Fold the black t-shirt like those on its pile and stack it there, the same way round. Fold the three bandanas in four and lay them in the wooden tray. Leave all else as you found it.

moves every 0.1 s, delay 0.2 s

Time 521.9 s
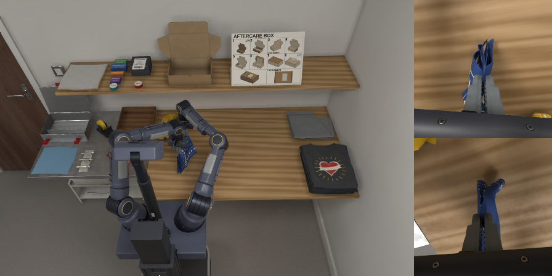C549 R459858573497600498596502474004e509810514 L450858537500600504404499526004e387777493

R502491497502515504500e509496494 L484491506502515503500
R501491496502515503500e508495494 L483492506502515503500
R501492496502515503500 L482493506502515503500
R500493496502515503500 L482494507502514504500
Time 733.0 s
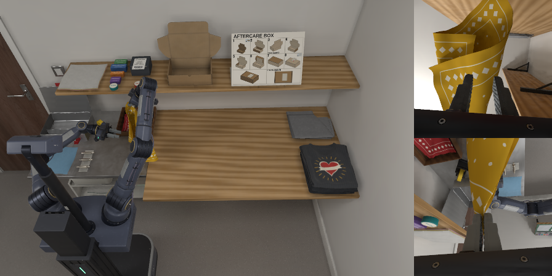C549 R388779560440576525477513404003e416774478 L354854573597521488512500599027e239854530

hold
hold
hold
hold
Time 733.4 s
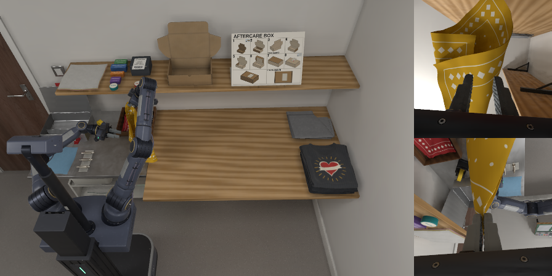C549 R388779560440576525477513404003e416774478 L354854573597520488512500599027e239854530

hold
hold
hold
hold
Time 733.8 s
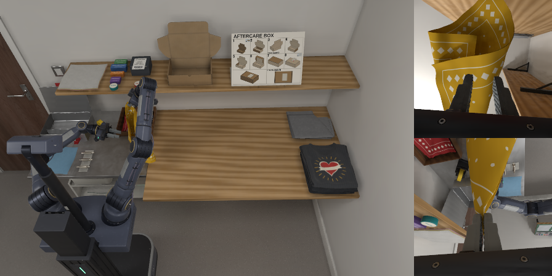C549 R388779560440576525477514404003e416774478 L354854573597520488512500599027e239854530

hold
hold
hold
hold
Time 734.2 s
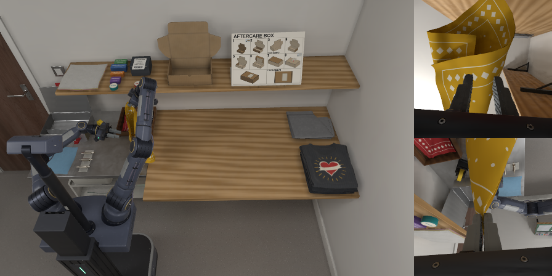C549 R388779560440576525477514404003e416774478 L354854573597520488512500599027e239854530

hold
hold
hold
hold
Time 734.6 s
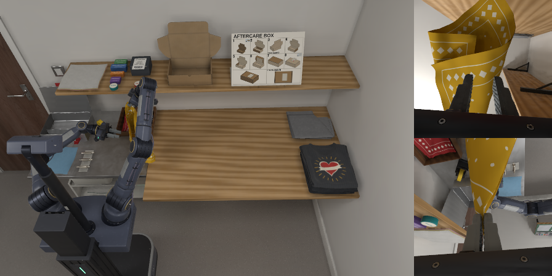C549 R388779560440576525477513404003e416774478 L354854573597521488512500599027e239854530

hold
hold
hold
hold
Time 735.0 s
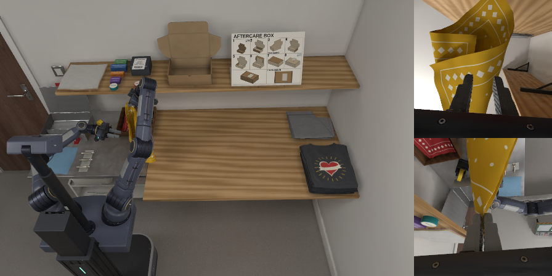C549 R388779560440576525477513404003e416774478 L354854573597521488512500599027e239854530

hold
hold
hold
hold
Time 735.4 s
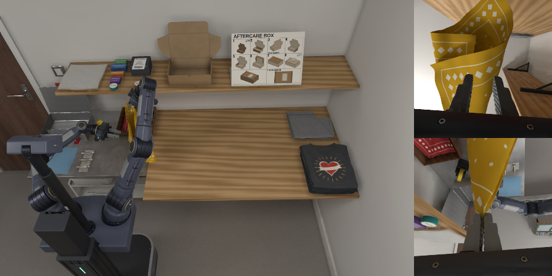C549 R388779560440576525477513404003e416774478 L354854573597520488512500599027e239854530

hold
hold
hold
hold
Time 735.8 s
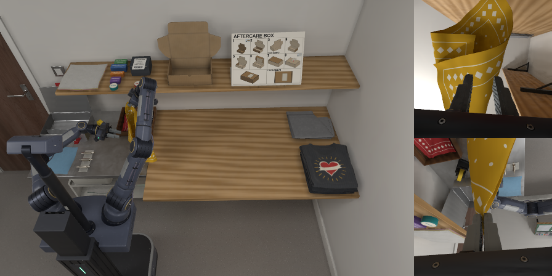C549 R388779560440576525477513404003e416774478 L354854573597520488512500599027e239854530

hold
R499499499500501500500 L499498498
R499499499500503500500 L498498498500499500500
R500499499500505500500 L496497497500498500500
R500499499500507500500 L496496496501497500500
R499499500500509500500 L495495495501496500500
